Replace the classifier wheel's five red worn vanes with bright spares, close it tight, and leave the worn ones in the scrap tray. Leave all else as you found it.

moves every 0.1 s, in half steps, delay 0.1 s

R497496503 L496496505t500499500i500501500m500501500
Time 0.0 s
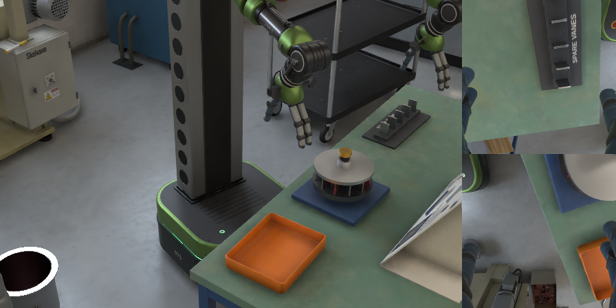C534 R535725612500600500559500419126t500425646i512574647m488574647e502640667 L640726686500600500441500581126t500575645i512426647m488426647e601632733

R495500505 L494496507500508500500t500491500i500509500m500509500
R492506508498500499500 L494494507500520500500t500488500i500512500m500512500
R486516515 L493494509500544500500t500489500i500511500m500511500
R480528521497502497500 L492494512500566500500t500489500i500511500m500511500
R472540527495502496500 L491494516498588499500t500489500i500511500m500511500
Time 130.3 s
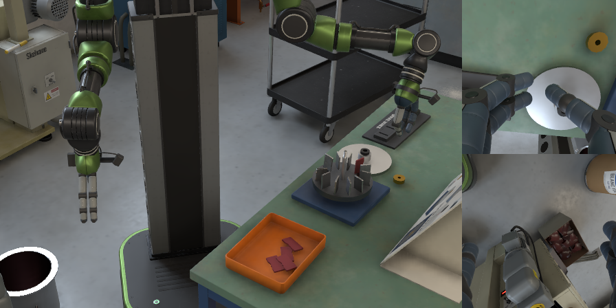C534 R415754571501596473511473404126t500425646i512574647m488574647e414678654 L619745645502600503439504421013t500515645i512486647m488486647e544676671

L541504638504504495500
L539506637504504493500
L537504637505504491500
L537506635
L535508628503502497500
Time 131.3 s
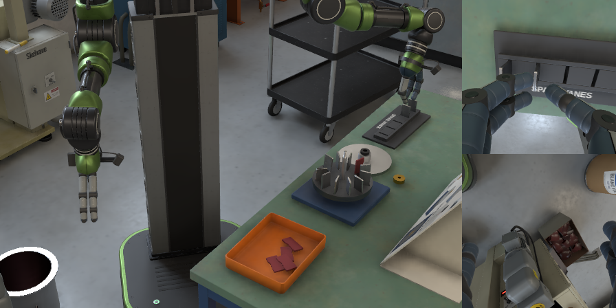C534 R415754571501596473511473404126t500425646i512574647m488574647e414678654 L635750697506600507436509423013t500515645i512486647m488486647e563668685

hold
L498498499
hold
L499500502
L499514502
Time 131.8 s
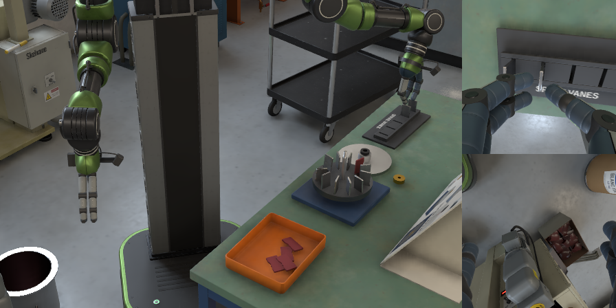C534 R415754571501596473511473404126t500425646i512574647m488574647e414678654 L635751698506600507436509423013t500515645i512486647m488486647e564668686

L498530501
L496540499
L498540499t500496500i500504500m500504500
L498526499t500495500i500505500m500505500
L498512501500498500500t500495500i500505500m500505500
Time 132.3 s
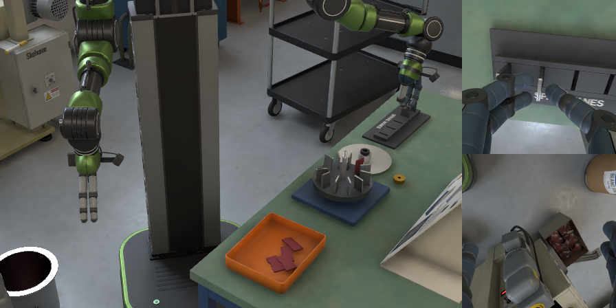C534 R415754571501596473511473404126t500425646i512574647m488574647e414678654 L635757698506600507436509423012t500515645i512486647m488486647e566666687

Lt500495500i500505500m500505500
Lt500495500i500505500m500505500
Lt500499500i500505500m500505500
L498496501t500495497i500504498m500504498
L498486501t500489494i500508496m500508496
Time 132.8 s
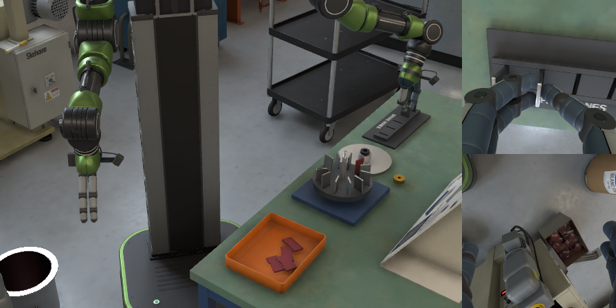C534 R415754571501596473511473404126t500425646i512574647m488574647e414678654 L635758698505600507437509423001t500510646i512492648m488492647e567666687

L498470499t500483491i500511494m500511494
L495456496
L489448489i500512495m500512495
L468450466502498494500t500485493
L446456439500496492500
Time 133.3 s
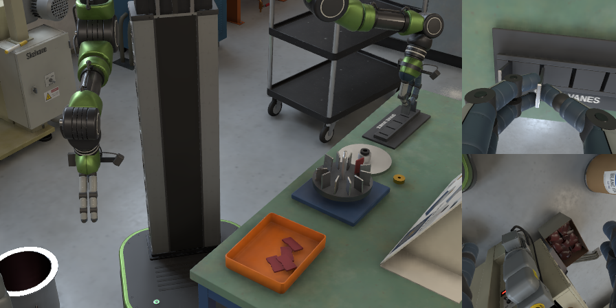C534 R415754571501596473511473404126t500425646i512574647m488574647e414678654 L635752698505600507437509423000t500508645i512493646m488493646e563668686

L422466414501494490500
L410470398500492492500
L404476390499492498500
L403476386497490503500
L403478386496490507500
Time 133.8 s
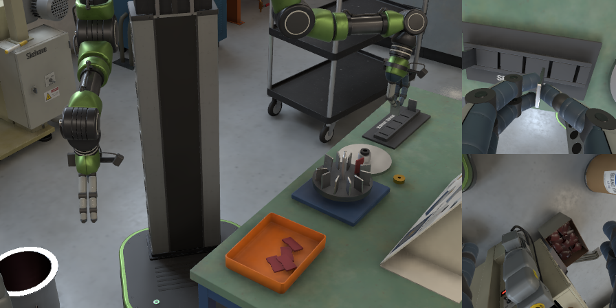C534 R415754571501596473511473404126t500425646i512574647m488574647e414678654 L620745680511599509441513420000t500508645i512493647m488493647e539677677

L403478386497490510500
L402480388498490508500
L403478386498490506500
L403478386499490502500
L403478386498490501500
